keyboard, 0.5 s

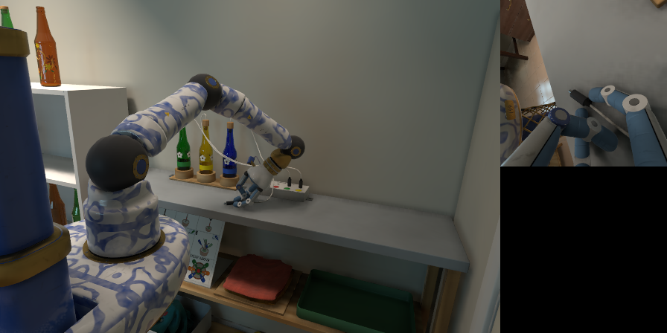R -37 409 993, -70 71 -1, 71 70 2, 27, tips 0 28 102, 17 6 145, -16 6 145. Base. Camera 424, 1 28 96, 100 -2 0

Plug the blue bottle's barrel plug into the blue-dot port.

> f1 x14 index -22 -14 -6 middle 25 -15 -7
